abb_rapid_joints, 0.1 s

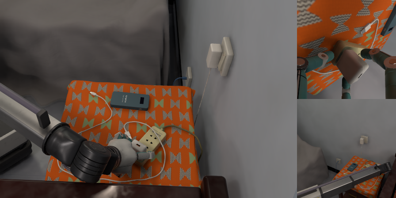R joints -12 212 227 43 -89 -88, 877 353 610, -13 67 -73, -12 72 68, 62, tips 0 -35 146, 35 18 147, -38 21 147. Torso joints 309. Camera 1221 10 1382, -45 50 -74, 69 72 6
MoveAbsJ [-12.3,211.6,226.7,43.2,-88.8,-88.1], vmax, fine, tool0;
g_MoveTo 62.4;
Set_thumb [0.0,-35.2,145.7];
Set_index [35.1,18.1,146.6];
Set_middle [-37.6,20.7,146.6];
Set_torso [308.9];

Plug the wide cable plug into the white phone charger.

g_MoveTo 61.7;
Set_thumb [0.0,-37.5,146.1];
Set_index [34.4,18.9,146.6];
Set_middle [-33.4,19.8,146.5];
